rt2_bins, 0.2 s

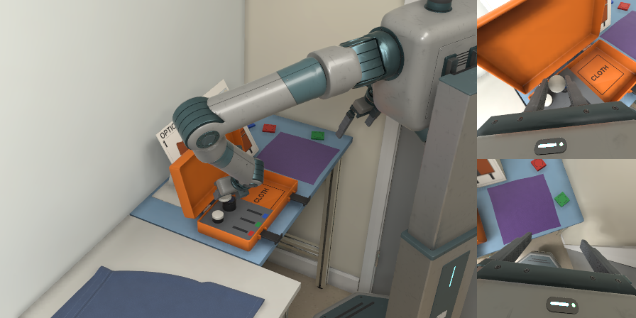R 401 -115 143, 42 0 -91, 0 -100 0, 128. L 380 444 111, 66 -7 -75, -11 -99 0, 44. Base. Camera -927 1266 1337, 68 -45 -58, -56 -83 0

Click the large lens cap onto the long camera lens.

0 128 128 128 128 128 128 0 129 128 125 128 128 128 186 128 128 128
